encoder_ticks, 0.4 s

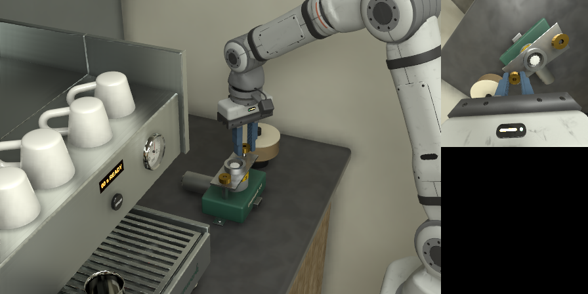R joints 24 20 105 0 55 -167, 514 -203 108, 0 0 -100, 60 80 0, 23. Torso joints 502. Base. Camera 121 906 864, 32 -78 -54, -93 -37 0
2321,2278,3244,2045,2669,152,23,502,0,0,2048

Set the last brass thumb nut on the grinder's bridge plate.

2322,2285,3247,2047,2661,573,14,502,0,0,2048
